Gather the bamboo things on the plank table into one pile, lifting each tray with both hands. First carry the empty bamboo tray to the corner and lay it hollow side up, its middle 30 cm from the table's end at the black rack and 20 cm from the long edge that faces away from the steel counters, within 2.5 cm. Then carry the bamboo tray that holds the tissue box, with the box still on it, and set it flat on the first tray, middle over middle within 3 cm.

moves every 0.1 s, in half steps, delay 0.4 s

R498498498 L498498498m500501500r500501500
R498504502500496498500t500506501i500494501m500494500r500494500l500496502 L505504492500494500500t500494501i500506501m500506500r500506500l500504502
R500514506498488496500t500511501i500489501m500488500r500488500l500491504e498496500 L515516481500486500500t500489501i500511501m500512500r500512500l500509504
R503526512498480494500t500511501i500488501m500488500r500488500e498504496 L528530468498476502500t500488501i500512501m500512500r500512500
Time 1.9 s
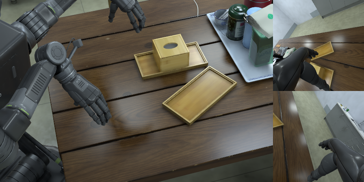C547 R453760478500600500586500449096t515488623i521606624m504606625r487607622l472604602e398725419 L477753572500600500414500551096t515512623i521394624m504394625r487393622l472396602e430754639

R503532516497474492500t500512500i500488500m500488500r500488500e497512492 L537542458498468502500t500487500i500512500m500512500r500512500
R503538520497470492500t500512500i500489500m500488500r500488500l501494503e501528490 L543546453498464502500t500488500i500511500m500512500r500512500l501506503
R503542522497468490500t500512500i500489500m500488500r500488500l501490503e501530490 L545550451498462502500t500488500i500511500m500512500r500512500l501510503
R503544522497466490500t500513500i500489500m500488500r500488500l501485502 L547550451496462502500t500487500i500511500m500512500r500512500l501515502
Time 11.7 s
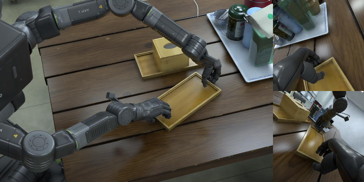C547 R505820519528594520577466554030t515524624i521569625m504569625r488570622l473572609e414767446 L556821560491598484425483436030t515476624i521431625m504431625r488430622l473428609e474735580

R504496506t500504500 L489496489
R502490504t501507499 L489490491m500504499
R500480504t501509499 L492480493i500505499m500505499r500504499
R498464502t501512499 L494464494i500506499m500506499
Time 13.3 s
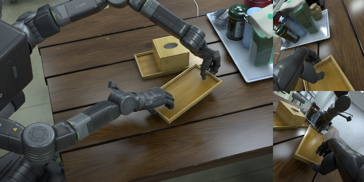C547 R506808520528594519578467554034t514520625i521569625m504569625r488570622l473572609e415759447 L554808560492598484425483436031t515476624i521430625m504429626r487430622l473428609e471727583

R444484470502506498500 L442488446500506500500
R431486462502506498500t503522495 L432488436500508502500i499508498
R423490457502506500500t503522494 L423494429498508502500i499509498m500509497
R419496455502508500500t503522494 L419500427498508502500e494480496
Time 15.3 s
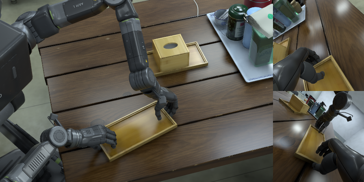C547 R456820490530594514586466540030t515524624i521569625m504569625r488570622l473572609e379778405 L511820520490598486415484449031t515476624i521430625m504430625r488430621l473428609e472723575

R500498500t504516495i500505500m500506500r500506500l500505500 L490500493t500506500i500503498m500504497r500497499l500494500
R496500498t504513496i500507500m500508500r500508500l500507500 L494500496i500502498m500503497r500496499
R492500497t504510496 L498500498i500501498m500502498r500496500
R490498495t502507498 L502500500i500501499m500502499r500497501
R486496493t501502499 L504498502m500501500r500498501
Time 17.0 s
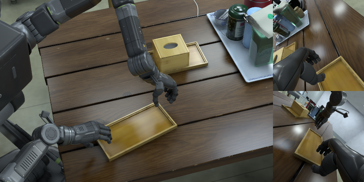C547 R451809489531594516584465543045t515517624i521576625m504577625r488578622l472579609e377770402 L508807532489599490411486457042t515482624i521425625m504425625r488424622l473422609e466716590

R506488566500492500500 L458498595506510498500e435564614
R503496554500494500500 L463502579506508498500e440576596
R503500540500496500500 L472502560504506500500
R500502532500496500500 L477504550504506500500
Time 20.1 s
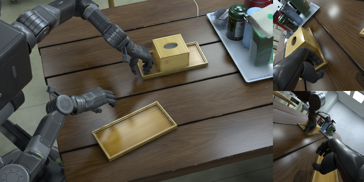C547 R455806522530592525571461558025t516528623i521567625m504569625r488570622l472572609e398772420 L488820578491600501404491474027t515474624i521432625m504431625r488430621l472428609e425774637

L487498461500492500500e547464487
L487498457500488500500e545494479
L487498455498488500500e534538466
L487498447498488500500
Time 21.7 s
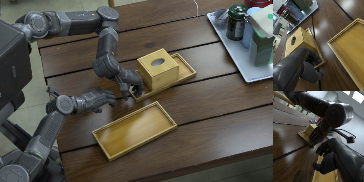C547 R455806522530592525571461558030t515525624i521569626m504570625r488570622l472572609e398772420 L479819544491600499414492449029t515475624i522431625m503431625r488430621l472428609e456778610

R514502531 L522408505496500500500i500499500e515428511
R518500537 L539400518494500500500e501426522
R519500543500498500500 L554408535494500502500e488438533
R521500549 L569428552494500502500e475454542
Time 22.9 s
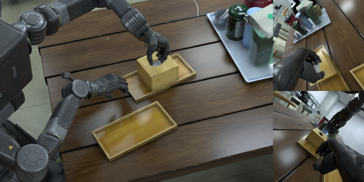C547 R466808543530592525571461559030t515525624i521569626m504570625r488570622l472572609e410773441 L509789565488599491415485450030t515475624i521431625m504430626r488430621l472428609e452753623

R516510533e501522544 L577544569
R512514525 L566568556498500498500
R507514518 L549586541
R501512508 L528592526498498500500
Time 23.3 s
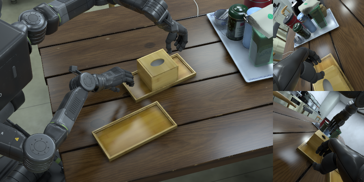C547 R471810552530592525570461560030t515525624i521569626m504570625r488570622l472572609e412776451 L527791581488599487415483450030t515475624i521431625m504430626r488430621l472428609e451752624

R498506502 L511578511
L502554502500500498500
L498526500
hold
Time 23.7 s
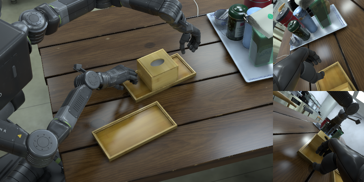C547 R474813556530592525570461560030t515525624i521569626m504570625r488570622l472572609e412778456 L538807590488598486415482450030t515475624i521431625m504430626r488430621l472428609e452756623

hold
hold
R502510502 L491510491
R504522504500502500500 L485522483500502500500
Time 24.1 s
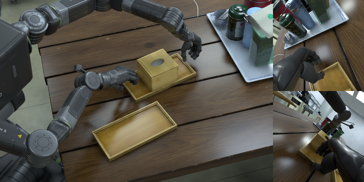C547 R474814556530592525570461560030t515525624i521569626m504570625r488570622l472572609e412779456 L539814591488598485415483450030t515475624i521431625m504430626r488430621l472428609e452757622

R506528506 L483528481
R506524504500504500500 L485524485500502500500
R508514505 L485514489
R510504507 L483504489
R512498507 L483496491
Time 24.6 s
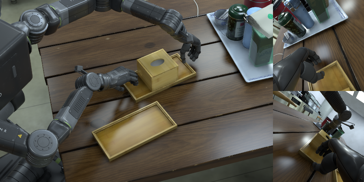C547 R475817557530592525570461559030t515525624i521569626m504570625r488570622l472572609e411780457 L537818588488598486415483451030t515475624i521431625m504430626r488430621l472428609e452758623

R512496507 L483496491
R510496507 L483496491
R510498505t500503500 L483498489m500503499
R508498503t500506499 Li499505499m500505498r500504499
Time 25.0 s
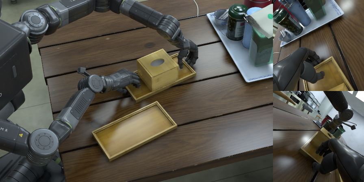C547 R477820558530592525571461558030t515524624i521569626m504570625r488570622l472572609e412781460 L534820586488598486415483451031t515475624i521430626m504429626r488430622l472428609e451758623

Rt500510499 L489498491i499507499m500508498r500506499
R502496500t500512499 L492494493i499509498m500509497r500507499
R502492500t500515499 L492488493i500510498m500510497r500508499
R500480500t499517498 L492478493i500511498m500511497r501509499
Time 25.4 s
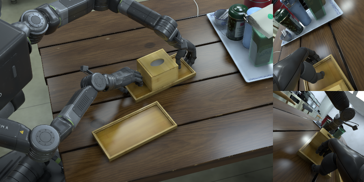C547 R479819559530592524571461558039t515516625i521569626m504570625r488570622l472572609e412779462 L533820586489598486414484451035t515475624i521425626m504425627r487425622l472428609e450758624

R500468500t499520497 L492468493m500511497r501508498
R500456500t499523497 L493458492i499510498m500511497r501508498
R500448498t499525496 L493452492
R500448500t499527495 L494454494i499509498
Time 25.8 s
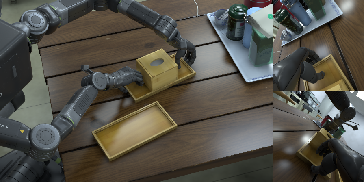C547 R479818559529592524572462558041t516514625i521569626m504570625r488570622l472572609e413779462 L533819586489598486414483451034t515475624i521427626m504427626r487427622l472428609e450757624

R502456500t499528494 L494460494
R502472500t499528494 L493476492m501509497
R502482502t499528493
Rt499528493
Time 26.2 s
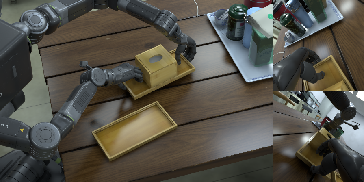C547 R478811559530592524572462558040t516515626i521569626m504570625r488570622l472572609e414774460 L533811586489598486414484451030t515475624i521430625m503430625r488430622l472428609e450756625

Rt499528493 Li500509498m501510497
Rt499529492 Li501509499
R504492500t499529492 L489498489
R501492490t499529492 L487498479m500510497
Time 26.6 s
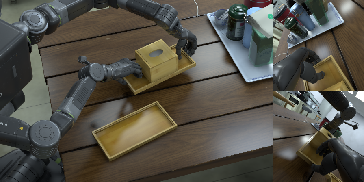C547 R478807559529592524572462558035t515520625i521569626m504570625r488570622l472572609e415772460 L533807586489598486414484451030t515475624i520430625m504430625r488430622l472428609e450755625

R497490478t500529492 L482496467i499510498
R494488466t500529492 L477494453m500511497
R491486456t500529491e491504460 L474492446m500511497
R487484447t500529491e489504451 L470492434r500506498
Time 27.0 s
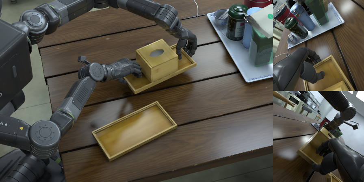C547 R478807558529593524572462559033t515522625i521569626m504570625r488570622l472572609e415772459 L533807586489598486414484451031t515475624i522430626m505430626r488430622l472428609e450755625

R484484437e484502441 L467492422
R481486429 L465492416i499511497m500512496
R481490425t499529491 L462494410
R479494423 L460500410r500507499
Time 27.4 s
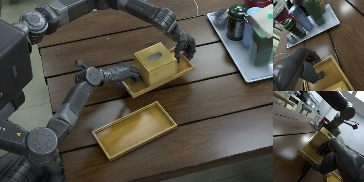C547 R474806548529592524572462558031t515523624i521569626m504570625r488570622l472572609e413773450 L530806576489598486414484451031t515475624i521430626m504429626r488430622l472428609e452756623

R479496423502498498500t499528491 L460502410m500512496e528514464
R479496423 L460504408i500511497e529512460
R479496425 L460504408
R479496423 L460504408i500511497
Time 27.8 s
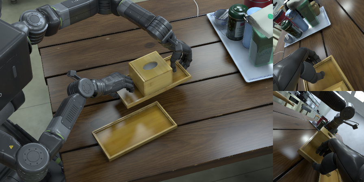C547 R469805535529592524572462558030t515524624i521569626m504570625r488570622l472572609e407773435 L525805563490599486415484451030t515475624i521430626m504430626r487430621l472428609e457759617

R479498425 L460504410m501513495
R479498425 L460504410
R479498425t500527492 L460504410r501506498
R481496423 L460504408
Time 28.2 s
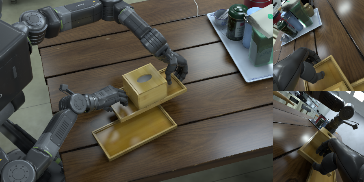C547 R463806517529592525572462559030t514525624i521569626m504570625r488570622l472572609e399772421 L519806545490599486415484450030t515475624i521431625m503430626r487430622l472428609e462762609

R481498427t500526492 L460504412
R484508435 L463514420
R487518449 L466524434e513516451
R494526468 L473534454e506514468
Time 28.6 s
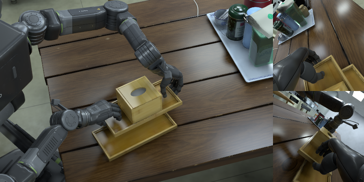C547 R459807503529592525572462559030t515525624i521569626m504570625r488570622l472572609e388769409 L515807532489598486415484450030t515475624i521431625m504431625r487431621l472428609e467766598

R499528486t500526492 L480534469r500505499
R502526498 L483532481
R504516504 L485522487
R506504504t500525493 L485512489r501504499
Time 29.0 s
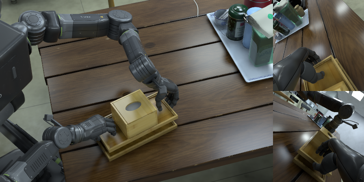C547 R455812492529592525572462559030t514524624i521569626m504570625r488570622l472572609e379768402 L511812520490599486415484450029t515475624i521431625m504431625r488431621l472428609e470769590

hold
Li499510498m501512496
hold
Rt500523493 Lr500504499
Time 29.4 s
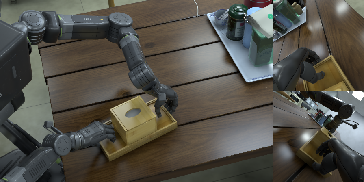C547 R454816491529592525572462559029t515525624i521569626m504570625r488570622l472572609e377771402 L511816520489598486415484450029t515475624i521431625m504431625r488431621l472428609e469771589

R504496504t500518495i500505500m500505500r500505500l500505500 L487498489t500506500i500504499m500505497r500498499l500494500
R500498500t500513496i500508500m500507500r500507500l500508500 L491500491i500503499m500504497r500497499
R494500498t500511497 L495500492i500502499m500503497r500496499
R488502495t500509497 L502502498i500502499m500504498r500496500l500499500
R484500493t499505498 L504500502t500501500i500501499m500503499r500497501
R481498491t500501499 L506498504i500499500m500501500
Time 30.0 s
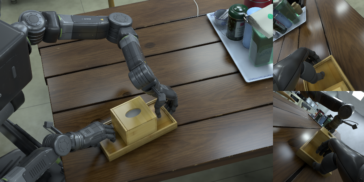C547 R454816491529592525571462559032t515526624i521573626m504574625r488574622l472576609e377771402 L510816519489598486415484451035t515479624i521429625m504429625r488428621l472423609e469771589

R481492491t500494501 L508494503i500497500m500499500
R483488491t500487503 L506490504i500495501m500495502
R485478491500502500500t501487502 L506478506m500494502
R483468489500506500500t501490501 L508462507
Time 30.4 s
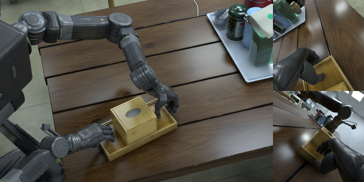C547 R452817490530592525571461559029t514533621i521577626m504577625r488577622l472580609e374772400 L512817520488598486415483451035t515481624i521430624m504431623r488424621l472422609e469771589

R481454485500510500500 L513444511i500499500
R477442477500514500500 L517428519
R474432466500518500500 L524416529
R469432454500520500500 L527412538
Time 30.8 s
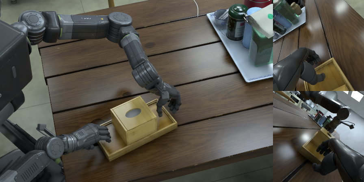C547 R448812487531592524572461557043t515518624i521577626m504577625r488577622l472580609e371770398 L514812521488598485414483451041t515481624i521425625m504425625r488424621l472422609e469769589

R471436448500520500500 L529414542e501458520
R473442450500518500500 L527422542
R477452457500516500500 L523434539
R482464467500512500500 L516450529
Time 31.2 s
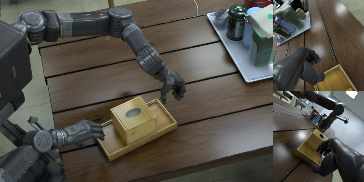C547 R443799480533592521579461547045t515517624i521577626m504577625r488577622l472580609e364766394 L519796527488598485415483451041t515482624i521425625m504425625r488424621l472422609e470763591

R489478479500508500500 L511466517
R493488490 L504482506
hold
hold
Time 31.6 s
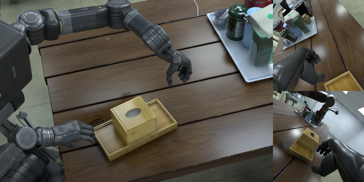C547 R440791472535592517583461539045t515517624i521577626m504577625r488577622l472580609e356760390 L523785534488598486415483451041t515482624i521425625m504425625r488424621l472422609e470757594

hold
hold
hold
L496498502
hold
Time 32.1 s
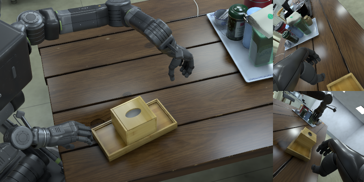C547 R439790471536592517584461538045t515517624i521577626m504577625r488577622l472580609e354759390 L524783534488598486414483451041t515482624i521425625m504425625r488424621l472422609e470756594

hold
hold
hold
hold
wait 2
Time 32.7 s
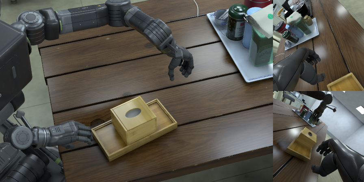C547 R439790471536592517584461538045t515517624i521577626m504577625r488577622l472580609e354759390 L524783535488598486414483451041t515482624i521425625m504425625r488424621l472422609e470756595

hold
hold
hold
hold
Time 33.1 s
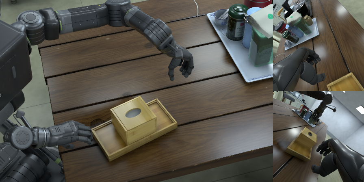C547 R439790471536592517584461538045t515517624i521577626m504577625r488577622l472580609e354759390 L524783535488598486415483451041t515482624i521425625m504425625r488424621l472422609e470756595

hold
hold
hold
hold
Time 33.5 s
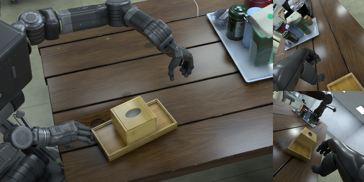C547 R439790471536592517584461538045t515517624i521577626m504577625r488577622l472580609e354759390 L524783535488598486415483451041t515482624i521425625m504425625r488424621l472422609e470756595

done
